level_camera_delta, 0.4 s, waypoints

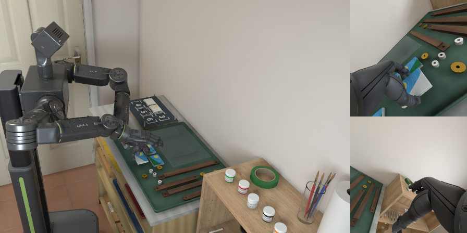R -53 843 1126, 42 91 5, 90 -42 10, 81, tips 13 -10 103, 18 89 104, 3 90 105, -11 90 102, -24 88 86. L -112 1111 1413, 0 100 0, -90 0 -44, 52, tips 13 -8 104, 20 -72 106, 6 -72 105, -8 -33 50, -17 -33 45. Base. Camera 2000, 3 52 85, 100 -6 0

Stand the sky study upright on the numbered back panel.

R500500501500500500500t500500500i500500500m500500500r500500500l500500500 L529489630499500498485t501488499i499506500m500507499r499499498l500498498 B500500500
